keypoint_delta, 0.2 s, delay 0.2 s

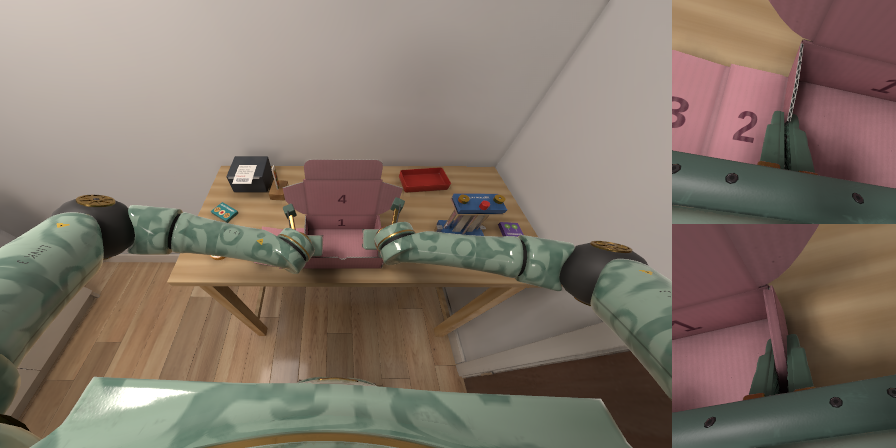R 122 552 373, 0 78 62, 100 0 0, 8. L -87 561 361, 1 79 62, 100 0 -1, 2. Base. Head 2 53. Camera 1409, 0 80 60, 100 0 0

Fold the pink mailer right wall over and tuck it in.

R501515500508502499499502499 L501500500497501499506501499 B500500500
